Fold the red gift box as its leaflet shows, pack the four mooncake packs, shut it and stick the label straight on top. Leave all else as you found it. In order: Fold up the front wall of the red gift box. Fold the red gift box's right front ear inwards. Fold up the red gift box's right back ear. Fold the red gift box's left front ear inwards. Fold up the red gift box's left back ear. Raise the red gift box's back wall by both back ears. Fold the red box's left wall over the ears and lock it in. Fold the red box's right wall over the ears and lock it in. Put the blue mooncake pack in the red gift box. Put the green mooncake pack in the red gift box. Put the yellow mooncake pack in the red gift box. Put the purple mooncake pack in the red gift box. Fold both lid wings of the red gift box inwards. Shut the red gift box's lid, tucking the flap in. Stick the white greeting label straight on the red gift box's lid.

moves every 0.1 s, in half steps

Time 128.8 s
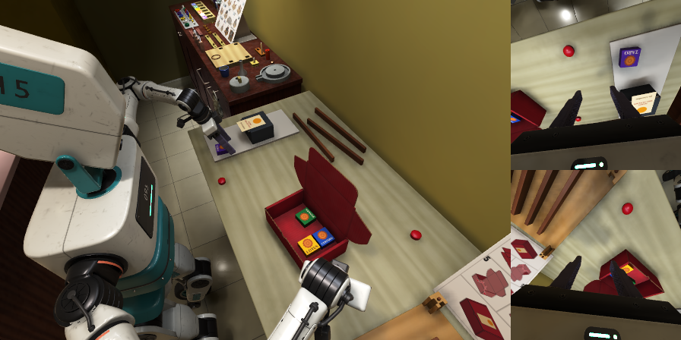C547 R531679311527592529413510548070e461631238 L451689455536593511471500596069e361633483

L440502586500506504500e398524466
L440508586500506504500
L444522582499504503500
L461552564499502503500
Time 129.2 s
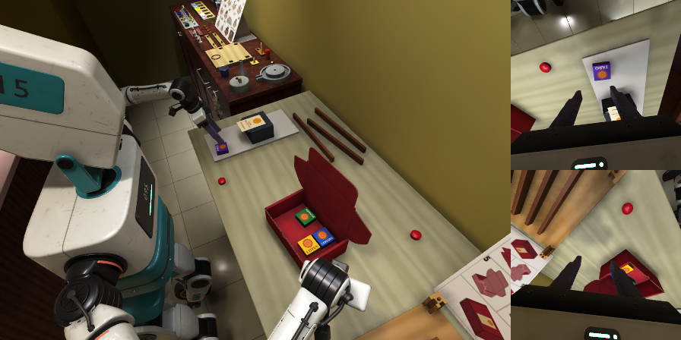C547 R531679311527592529413510548070e461631238 L437693475535593508475501597069e340638476

L480572540502502504500
L492552520
L497518506
L500500500500500500500
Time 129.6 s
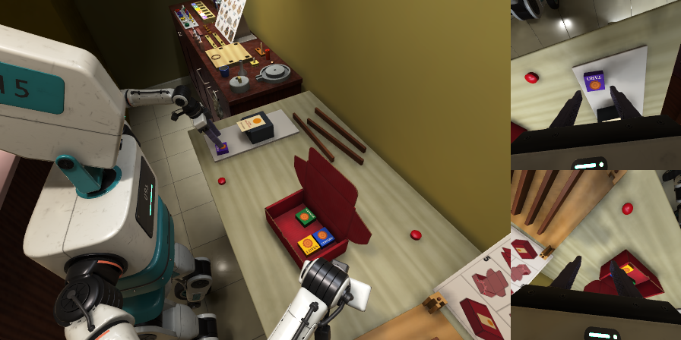C547 R531679311527592529413510548070e461631238 L435702479533594509476500597069e337637474

hold
hold
hold
L500500500
L500520500e497506499
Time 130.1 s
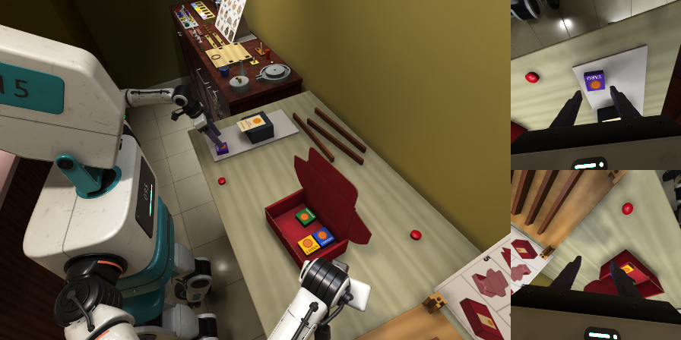C547 R531679311527592529413510548070e461631238 L435701479533594508476500597069e337637474

L498554501e500504500
L498564501500500500497e504496503
L497552499500500500496e504496503
L500530500
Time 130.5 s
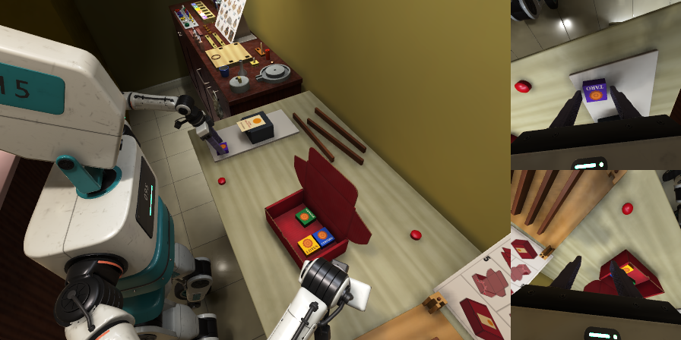C547 R531679311527592529413510548070e461631238 L435712479533594508476500597069e338637474

L502512499
hold
L499500498500500500497
hold
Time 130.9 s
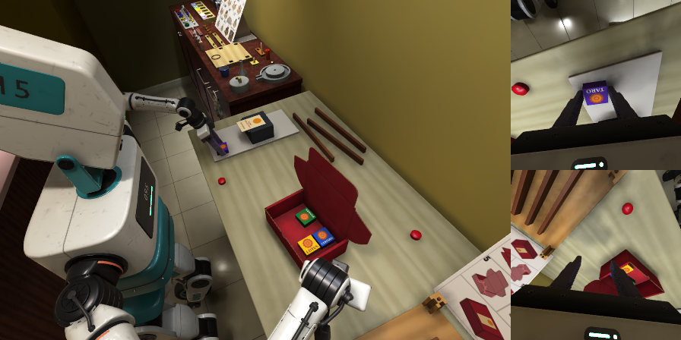C547 R531679311527592529413510548070e461631238 L435714479533594508476500597062e338637475

L500500500500500500497
hold
L500500500500500500497
hold
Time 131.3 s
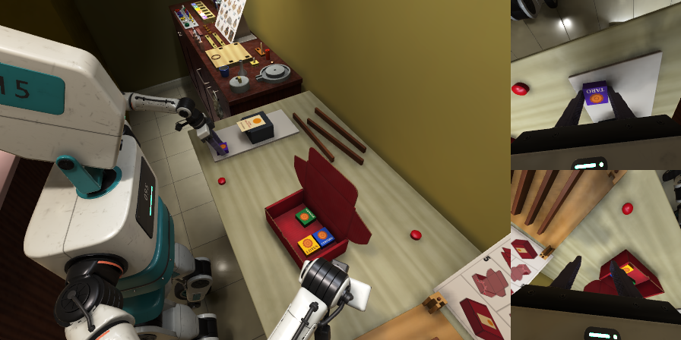C547 R531679311527592529413510548070e461631238 L435714479533594509476500597056e338637475

L500500500500500500497
hold
L500500500500500500497
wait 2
L500492500
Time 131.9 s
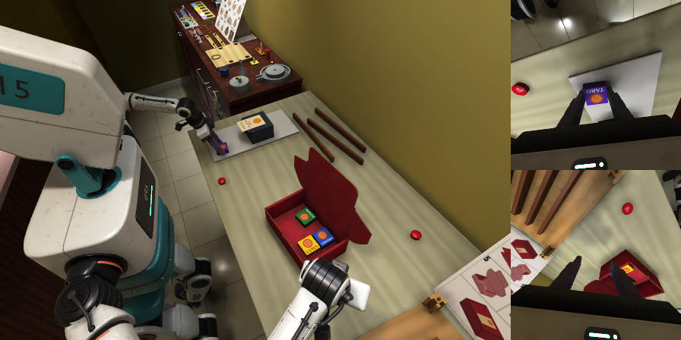C547 R531679311527592529413510548070e461631238 L435714479533594509476500597052e338637475

L500478500
L500452500
L497422499
L502408487e497508499
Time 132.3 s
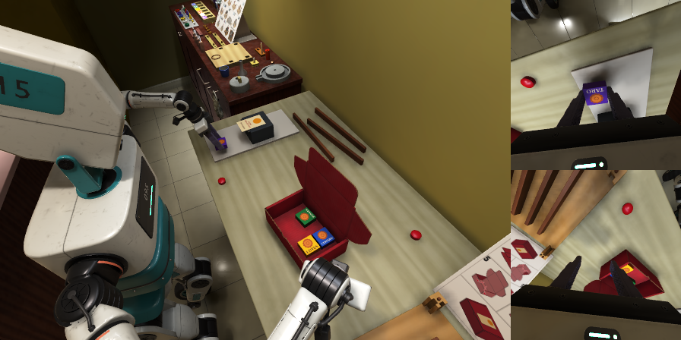C547 R531679311527592529413510548070e461631238 L435704478534594509476500597052e337637474

L514414467500498500500e524508512
L533434446500496500500
L547460430500494500500
L555482421500494500500
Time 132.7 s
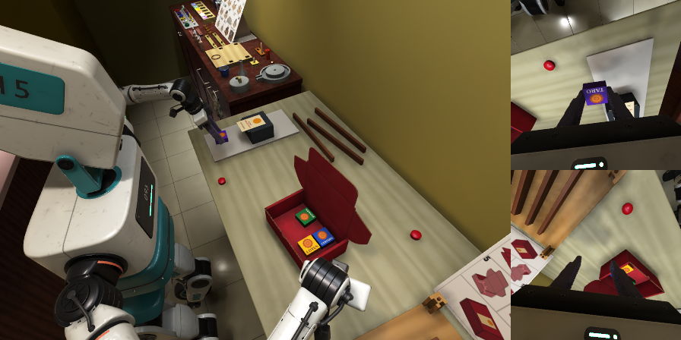C547 R531679311527592529413510548070e461631238 L439690470534594509473500596052e346637478

L556494418498494501500
L558496417498494501500
L557496415500494500500
L557498415499494498500
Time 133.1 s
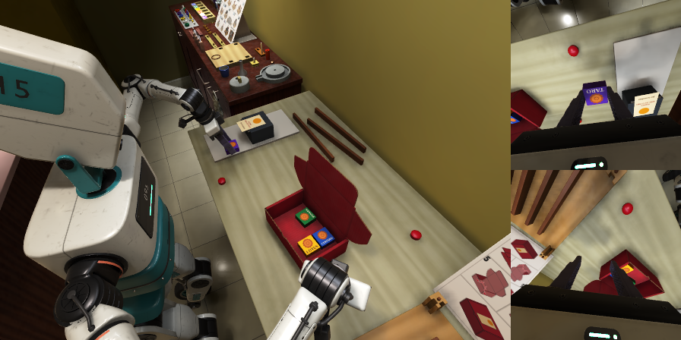C547 R531679311527592529413510548070e461631238 L453688450532594512468499595052e370632485

L558498417499494498500e623476498
L559496419500494500500
L558494417499496498500
L557496415497496499500
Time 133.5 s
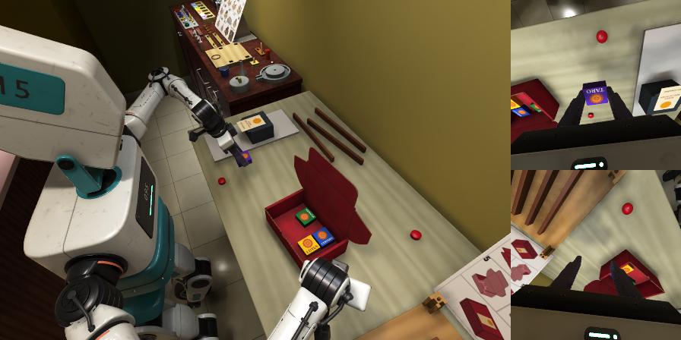C547 R531679311527592529413510548070e461631238 L465688434532594513464499593052e398627482

L558496417497494499500
L557498415500494500500e609480445
L557498415500494500500
L558496417499494498500
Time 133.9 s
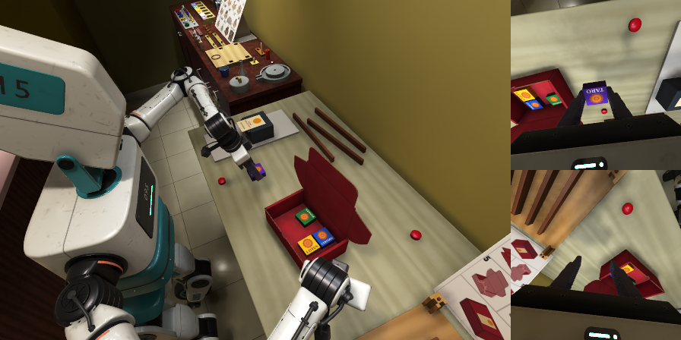C547 R531679311527592529413510548070e461631238 L479687413531594515459499591052e423624470

L558496417499496498500
L558496417499496498500
L557496415499494498500
L557496415499494498500e558490417
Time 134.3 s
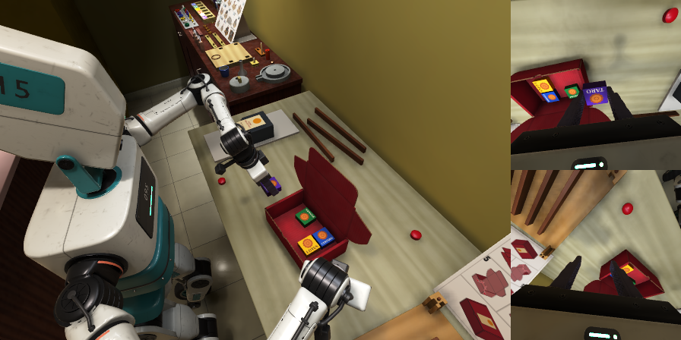C547 R531679311527592529413510548070e461631238 L491686395530594516455499589052e440623453

L558498417499494498500
L555514428499496498500
L549540442499498498500
L535542463499498498500
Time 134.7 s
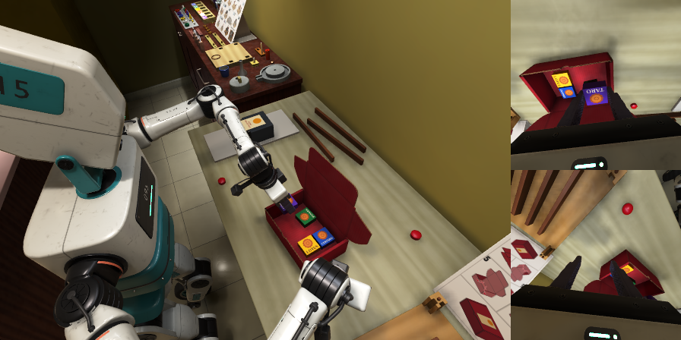C547 R531679311527592529413510548070e461631238 L503690379530594517452499588052e450624435

L515524485
hold
L499500503
hold
